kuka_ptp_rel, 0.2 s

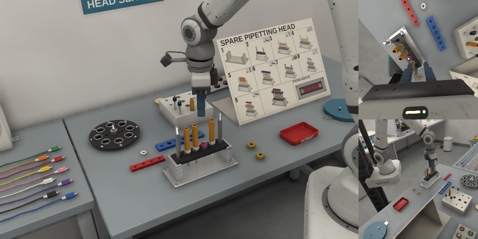R joints 25 16 117 0 46 -42, 464 -188 178, 1 0 -100, 30 -95 1, 30. Torso joints 484. Base. Camera 234 622 665, 29 -80 -52, -95 -31 -6

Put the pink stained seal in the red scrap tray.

PTP_REL {A1 -2.13, A2 -1.13, A3 2.89, A4 -0.31, A5 -1.40, A6 -13.63}
GRIP(32.9)
